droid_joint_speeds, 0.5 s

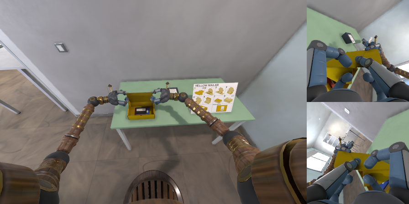R joints 54 45 -86 90 118 -39 114, 760 -13 229, 33 93 -15, -20 -9 -98, 15, tips 0 0 179, 34 0 132, 0 34 132, -34 0 132. L joints 63 40 -75 85 115 -59 110, 759 162 228, 34 -93 -15, 20 -9 98, 15, tips 0 1 178, 34 0 132, 0 -34 132, -34 0 132. Torso joints 423. Base. Camera 115 -4 864, 66 -4 -75, -6 -100 0

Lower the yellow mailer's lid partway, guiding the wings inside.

[0.21, -0.26, -0.05, 0.11, -0.13, -0.04, -0.47, 0.92, 0.000, 0.000, 0.000, 0.000, 0.000, 0.000, 0.000, 0.000, 0.000, 0.000, 0.000, 0.000, 0.16, -0.20, -0.04, 0.07, -0.05, -0.07, -0.48, 0.93, 0.000, -0.003, -0.001, 0.000, 0.000, 0.000, 0.000, 0.000, 0.000, 0.000, 0.000, 0.000, 0.000, 0.000, 0.000, 0.000]
